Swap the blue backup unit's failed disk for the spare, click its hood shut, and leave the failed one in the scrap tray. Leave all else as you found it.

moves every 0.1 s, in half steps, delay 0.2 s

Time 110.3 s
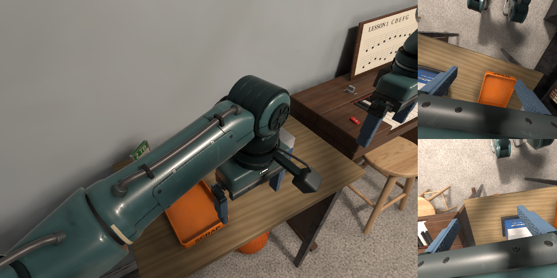C543 R580584336500600500415500447110e648518307 L512598308500600499415500447110e458551256

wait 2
R504500501500504502500
R510500504497510504500
R515500507497516508500e518508491
R519500507494522509500e525508486
R523500508492526513500e529514483
R527502509489530514500e535524482
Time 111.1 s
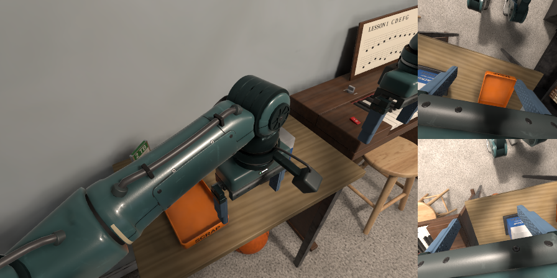C543 R582584337496600498411496454110e651519306 L512598308500600499415500447110e458551256

R529504509489536518500e540530480
R527506507485540520500e544536479
R523510506482540523500e544542481
R517516505477542527500e541550483
R512520502475542528500
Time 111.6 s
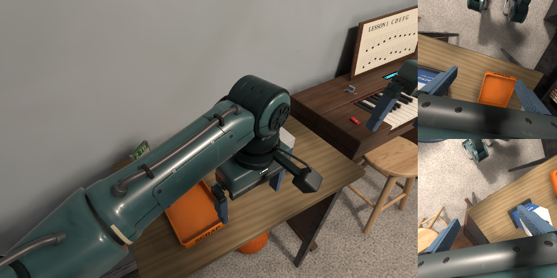C543 R590585340476597490404475490110e663528300 L512598308500600499415500447110e458551256

R504522501471542528500
R492522499467538529500e527568496
R480524497463534528500e519572505
R468526495461530530500e513574510
R457524493459526528500e506574515
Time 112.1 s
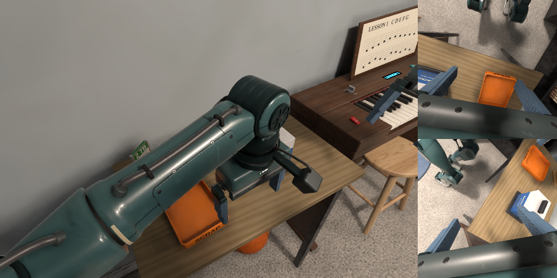C543 R589590340446582478417455533110e671545298 L512598308500600499415500447110e458551256

R447522489458522523500e496574526
R438518486458516521500
R432514485457510517500e478562537
R430510482457506513500e471556542
R426506480462502510500e465540543
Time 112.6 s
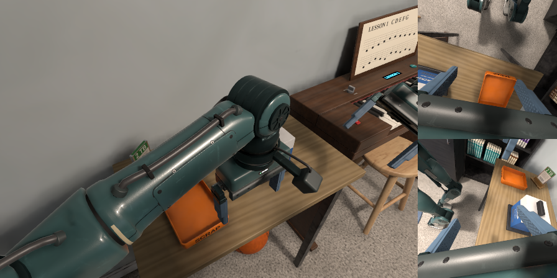C543 R577595337427559465435457563110e671560303 L512598308500600499415500447110e458551256

R427502478464500506500e460526544
R431500476467498501500e459520542
R437500475472496497500e459516538
R441500476474496496500e460508536
R447498477479496494500e462500532
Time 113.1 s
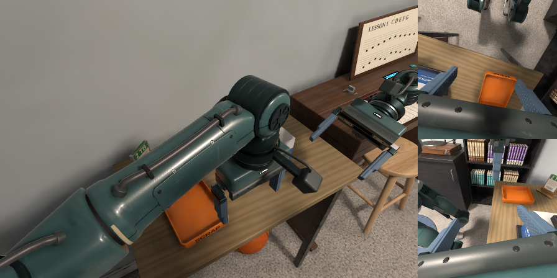C543 R558596331424540448437478575110e661571314 L512598308500600499415500447110e458551256

R455498478481496493500e465496529
R462500482485496491500e467494525
R470500485489496492500e470494521
R476500488493496495500e479494515
R483500491495498495500e484492512
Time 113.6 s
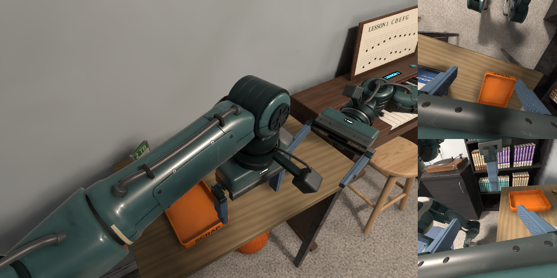C543 R546596326429535439433495574110e651571322 L512598308500600499415500447110e458551256

R491500494496500497500
hold
hold
hold
R500500500 B502499498
B510495488
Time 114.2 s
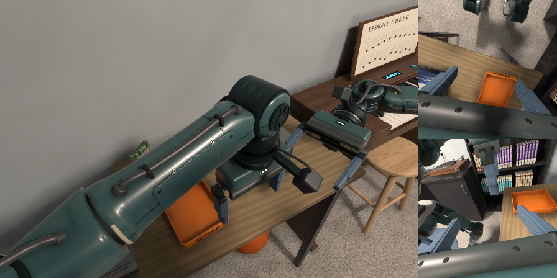C543 R543596324430534437433500574110e647570325 L512598308500600499415500447110e458551256

B523488472
B537481455
B547476444
B550474440
B547475443
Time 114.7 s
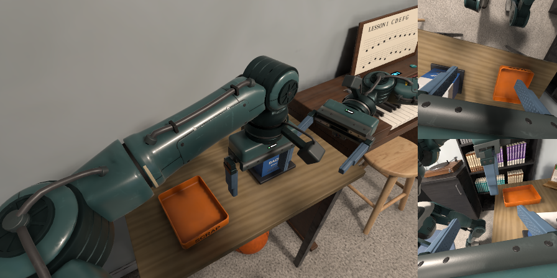C543 R554596341424534445442500581110e658570330 L522598329500600499409500458110e462551284

B538480452
B526486467
B512494485
hold
hold
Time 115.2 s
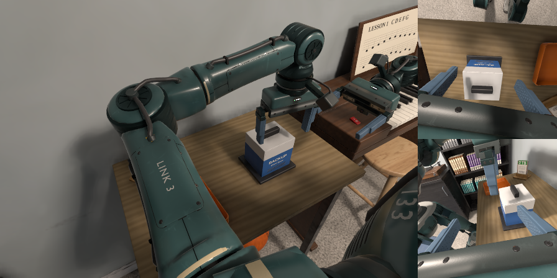C543 R572596362416534457454500589110e672570334 L538598354500600499404499471110e472551317

hold
hold
hold
hold
R490514511 L497498506500476500460
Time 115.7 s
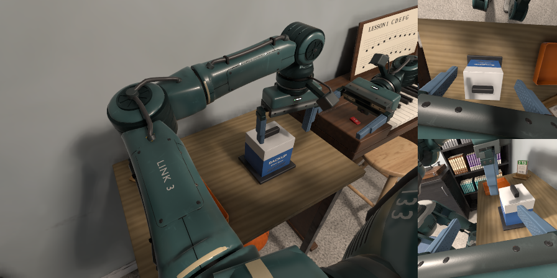C543 R572596361416534457454500589110e672570334 L538598353500600499404500471110e472551317

R478528525 L496498513500452500460
R465544539 L495498517500440500460
R458554548 L495496517500440500460
R453562553 L495496515500440500460
R451564551 L493496517500440500462
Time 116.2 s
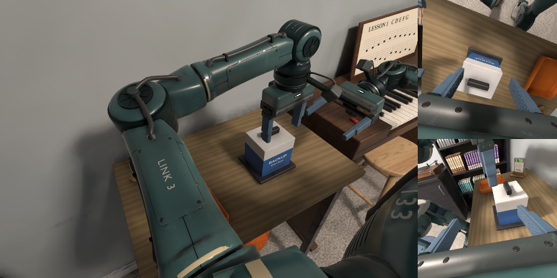C543 R565604368416534457454500589110e664574341 L537597356500600499422499437078e473551318

R451566539 L493496517500440498500e500488498
R453566525 L495496517502440498500
R464554508 L495496515502442500500
R476540500 L495498515500442500500
R486522498 L495496515500440500500
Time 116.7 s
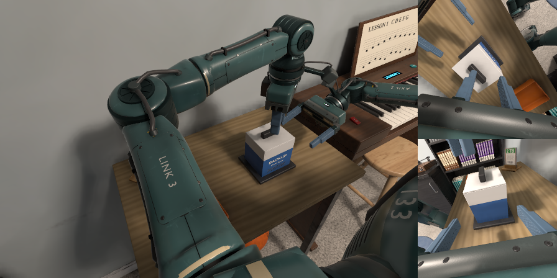C543 R554619377417534457454500589110e651582348 L536596360500600500462500408040e473549318

L493496515500440500500
L493496515500440500500
L495496515500440500500
L495496517500440500500e508488501
L495498515502444500500
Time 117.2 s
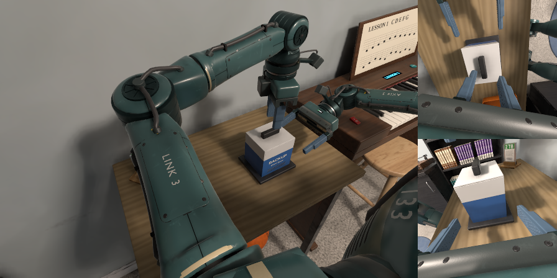C543 R552623376416534457454500589110e648585348 L534595364500600500515500401040e475548318

L496498510502464500500
hold
hold
hold
hold
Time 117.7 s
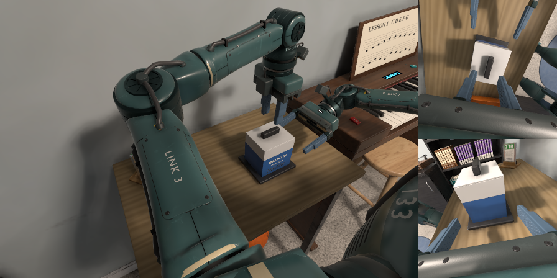C543 R552623376416534457454500589110e648585348 L533595367500600500546500411040e476546318

R484510489 L502522498500500498490
R465518478e487504504 L504544499
R454520474498502500500 L502552498
R453516478 L502544498
R453516476 L502538500500502500500
R455514476 L500532500
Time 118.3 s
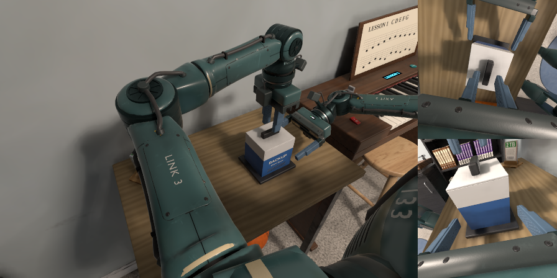C543 R544626372416534458455500589110e645585349 L534603366500600500546500411030e475550319

R459514479 L500520500
R464512482
R478506488 L500500500
R492502497
hold
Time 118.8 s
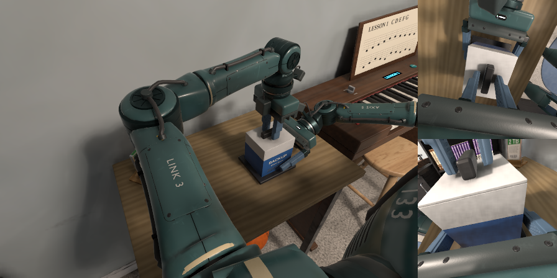C543 R534630367416534458455500589110e639589350 L534608367500600500545500411030e475554319

R500500500500500500460 L500500500500500500470
R500500500500500500460
R500500500500500500460
R500500500500500500460
R500500500500500500460
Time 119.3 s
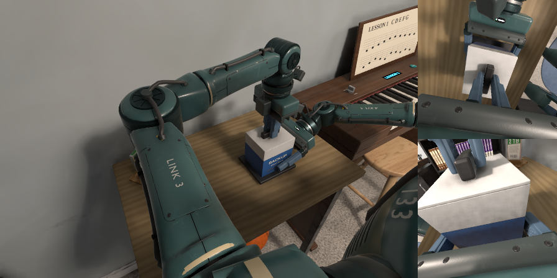C543 R533630367416534458455500589092e639589350 L534608367500600500545500411013e475554319

R500500500500500500490
R500500500500500500490
R500500500500500500490
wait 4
L500492500
L500484500
L500474500
L500464500
L500464498
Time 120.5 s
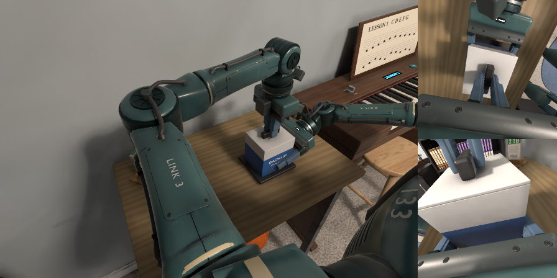C543 R533630367416534458455500589088e639589350 L534608367500600500545500411013e475554319

L500460502
L499446508e509468497
L495444517
L482466534
L467498549
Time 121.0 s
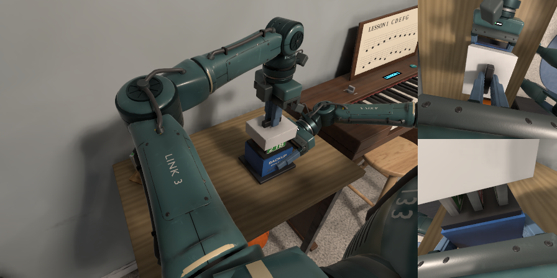C543 R533630367416534458455500589088e639589350 L534595368500600500545500411013e477546319

L451524563
L440538569
L427546563
L420550552
L425566536
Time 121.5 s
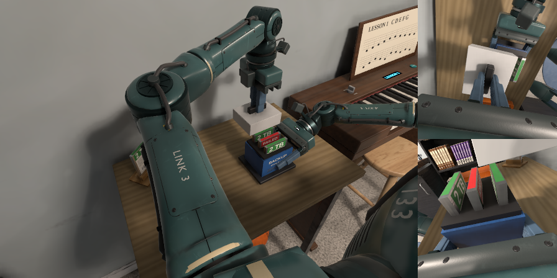C543 R533630367416534458455500589088e639589350 L524597380501600500545499411013e479549320

L440582522e482538497
L460592508e483536495
L480586499e485540495
L493570495e490536496
L496548497
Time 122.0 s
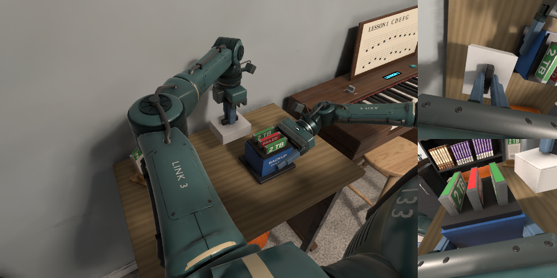C543 R533630367416534458455500589088e639589350 L507616389501600500545500411013e476558320

L500534498
L500526500
hold
L502504500502500500510
L502502500502500500508
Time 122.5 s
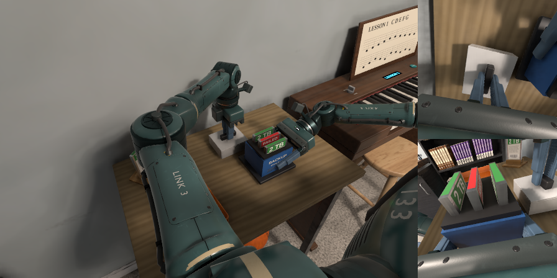C543 R533630367416534458455500589088e639589350 L506629388501600500545500411013e475565319

hold
hold
hold
hold
L500476500
L502452498
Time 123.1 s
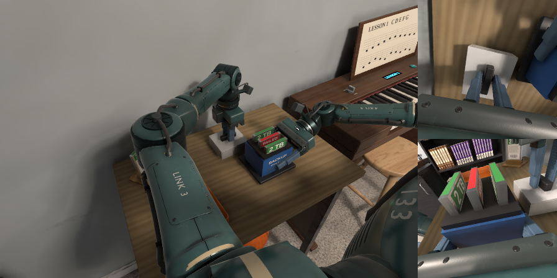C543 R533630367416534458455500589088e639589350 L506630388500600501545501411021e475566319

L510432491
L524430480498500500500
L542436464e493458495
L560448453498500500496e495466495
L570456445e497472495
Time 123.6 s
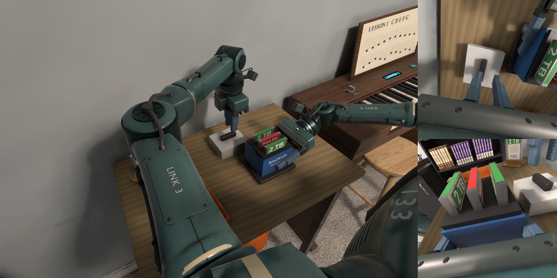C543 R533630367416534458455500589088e639589350 L512614384501600501545500411021e473557318

L577458440
L572464443
L563474452
L546496465
L531516475
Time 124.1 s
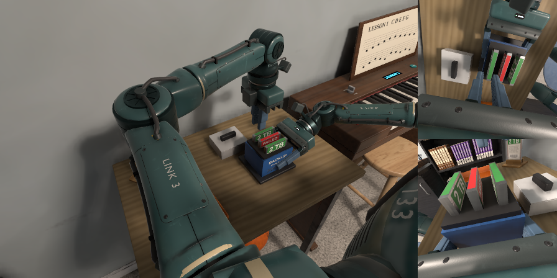C543 R533630367416534458455500589088e639589350 L528604371500600501545500411017e473552318

L516530487
L507532497
L500532502
L500532500
L498532500
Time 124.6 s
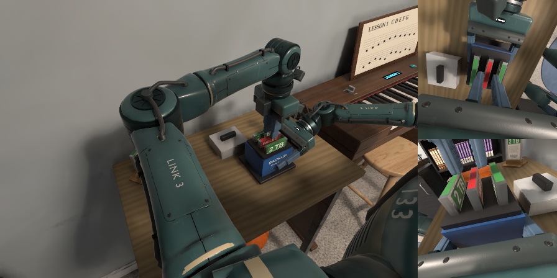C543 R533630367416534458455500589088e639589350 L534610367500600500545500411017e475555319

L500528500
L500518500
hold
hold
L500500500500500500483
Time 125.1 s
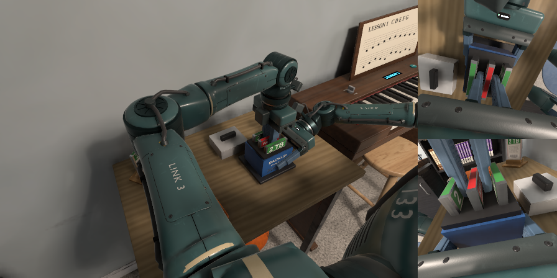C543 R533630367416534458455500589088e639589350 L534616367501600500545500411017e475558319

hold
hold
hold
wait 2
L500490500e502488500
L500480500
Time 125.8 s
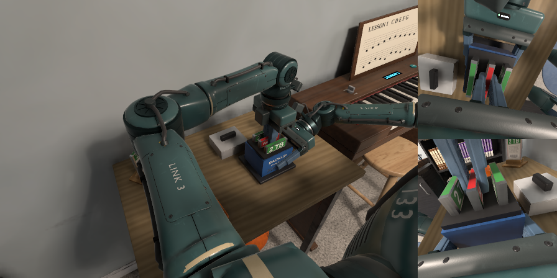C543 R533630367416534458455500589088e639589350 L534616367501600500545500411008e475558319

L500466500
L500452500
L500438500
L500420500
L500416500
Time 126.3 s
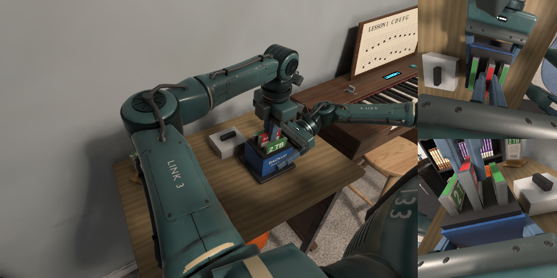C543 R533630367416534458455500589088e639589350 L534611367501600500545500411008e475555319

L500418498
L499422494498500500500
L496426487494498497500e501464492
L483452471490498496500e480478485
L465476456487498496500e460482475
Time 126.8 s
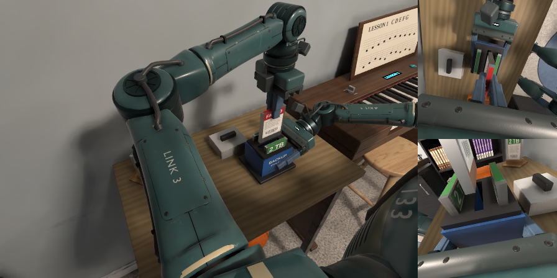C543 R533630367416534457455500589088e639589350 L534590366501600499545499411008e476546318

L449500441485498493500e437490463
L440516435483498491500e426500455
L430526432483498491500e422502446
L424528431481498491500e421510440
L422528430481498491500e425520439
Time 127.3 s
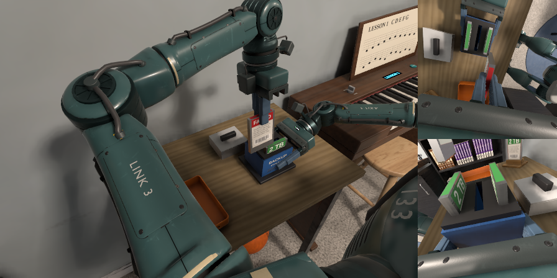C543 R533630367416534457455500589088e639589350 L522587352508599487547485413008e464542311

L420528434481498491500e430526436
L417526438481498491500e438526435
L416526442481498491500e444528434
L417524448483498491500e452532437
L419526452483498493500e459526439
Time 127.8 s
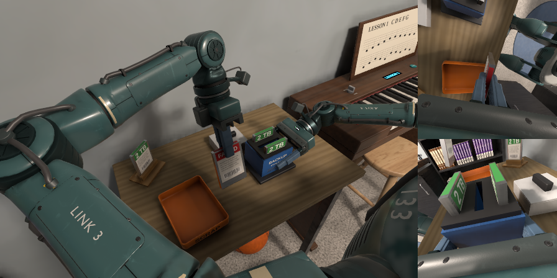C543 R533630367416534457455500589088e639589350 L501595335517595472546467417008e445547294

L428536460483498493500e470528450
L444546470485498493500e478528462
L464548484489498494500e489526482
L483542495492500497500e497516495
L494526501
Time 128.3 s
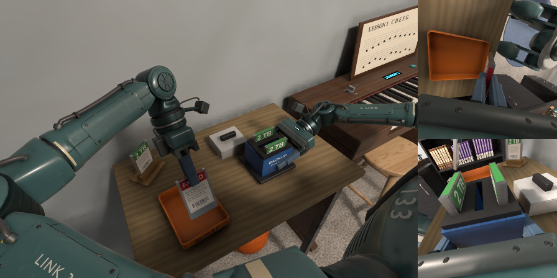C543 R533630367416534457455500589088e639589350 L483605324525588459545452425008e435556279

L500508502498500500500
hold
hold
L498506500
L498516498
L501530494500500498500
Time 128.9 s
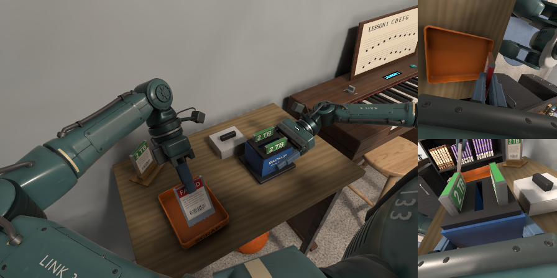C543 R533630367416534458455500589088e639589350 L482609324526587457544450426008e435557279

L503538492
L503540492
L505536495
L505528493
L505520493
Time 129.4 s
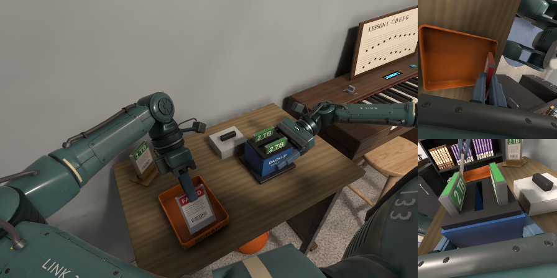C543 R533630367416534458455500589088e639589350 L482618322526586457544450426008e435561279

L503510494
L503512496500500500540
L501512496502500500540
L501512496500500500540
L500500500500500498532
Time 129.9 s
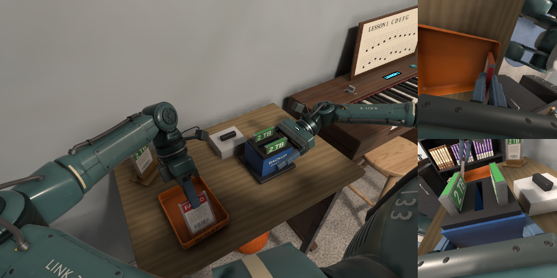C543 R533630367416534458455500589088e639589350 L483621321526586457544450426009e435562279

hold
hold
L500500500
hold
hold
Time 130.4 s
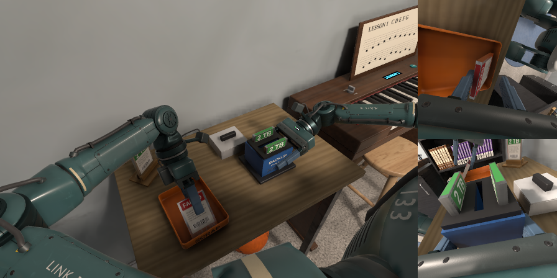C543 R533630367416534458455500589088e639589350 L483622321527586457543449425050e435563278

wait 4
L500500498
hold
hold
hold
L494512511
L488526522
L486536526
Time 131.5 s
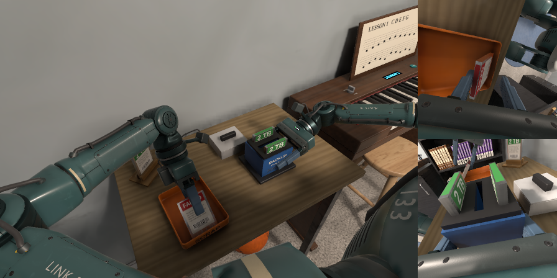C543 R533630367416534458455500589088e639589350 L483622321527586457543449425050e434563278

L486538522502500502500
L487534520
L488522522506500503500
L489504520508500503500
L491484517509500506500e498484498
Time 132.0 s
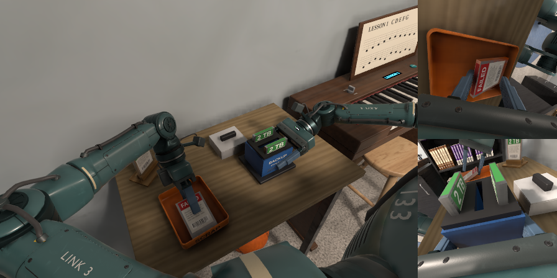C543 R533630367416534458455500589088e639589350 L480630326526587457544450425050e436566282

L492460513515500509500e492470487
L495442507518498511500
L495438505518492511500
L490442511514486511500
L474454524511482510500
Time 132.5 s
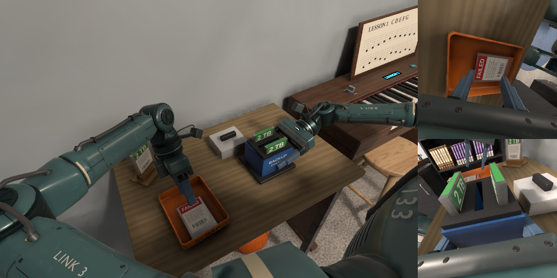C543 R533630367416534458455500589088e639589350 L478624330521592467547461421050e436561280

L457466539509478510485
L442472555508474512500
L432470566510470514500
L425468571512468514500
L426470569512468514500e513480522
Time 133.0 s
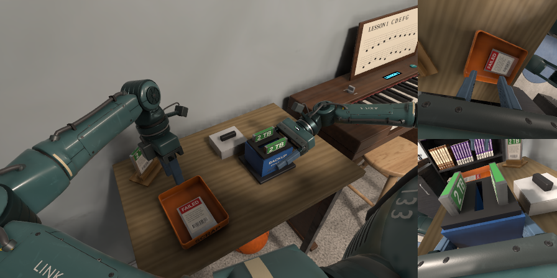C543 R533630367416534458455500589088e639589350 L469613338516597480564475427036e435557278

L426470569512468514500e516478527
L428470569512468514500
L437476561510472514500
L447486548510478512500
L464506533509484510500
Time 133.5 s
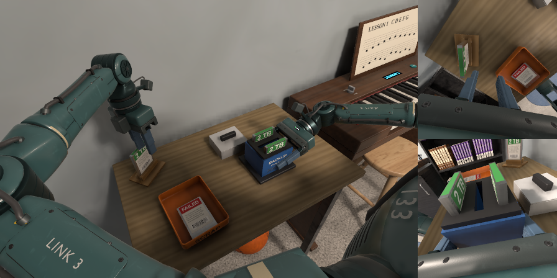C543 R533630367416534458455500589088e639589350 L450605356507600493584490447035e438552285

L478524521507486507500
L490522509
L497508504
L500500500
hold
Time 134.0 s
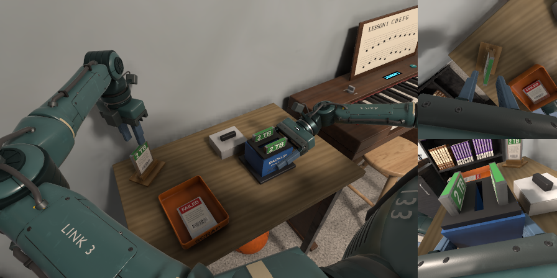C543 R533630367416534458455500589088e639589350 L441606364500600500592500460035e441553289

L500504498500500500490
L503522494
L508542491
L505550493500502500500
L500544498
L500540500e500508500
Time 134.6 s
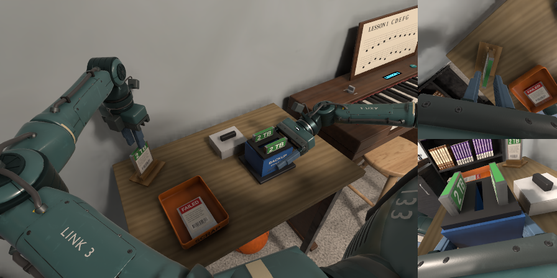C543 R533630367416534458455500589088e639589350 L442612363500600500592500460025e439556287

L500534500
L502520500
hold
hold
L500498500500500500475
